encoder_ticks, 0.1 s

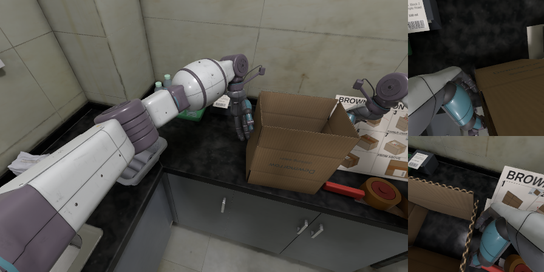R joints 84 62 -75 84 91 -74 40, 694 -406 164, -48 40 -78, 80 -16 -57, 68, tips 19 13 153, 29 102 155, 6 103 154. L joints 84 5 -67 49 84 -102 57, 721 -107 163, -85 -28 -45, -46 -5 89, 70, tips 24 -12 153, 31 -101 154, 6 -103 155. Torso joints 526. Base. Head 6 46. Camera 160 8 702, 69 7 -72, 10 -100 0
3006,2755,1189,3001,3083,1207,2507,68,19,13,153,29,102,155,6,103,154,3009,2110,1291,2611,3007,888,2692,70,24,-12,153,31,-101,154,6,-103,155,526,0,0,2048,2112,2569

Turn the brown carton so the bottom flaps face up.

3003,2779,1196,3017,3080,1218,2499,68,21,14,154,30,102,155,6,103,154,3003,2141,1297,2661,3003,893,2704,67,27,-15,153,31,-102,155,6,-104,155,526,0,0,2048,2113,2569
